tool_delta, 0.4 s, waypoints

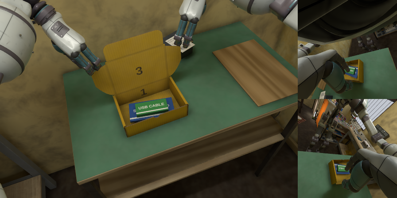R 79 471 649, -19 98 4, -41 -4 -91, 33, tips 22 32 153, 30 85 155, 6 85 154. L -254 474 548, 14 98 15, -80 2 60, 33, tips 22 -31 153, 30 -84 155, 6 -85 154. Base. Camera 710, -8 77 64, 99 10 0

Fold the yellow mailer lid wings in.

R480487507499500475499t500500500i500500500m500500501 L494505503499500503500t500500500i500501500m500500500 B500500499
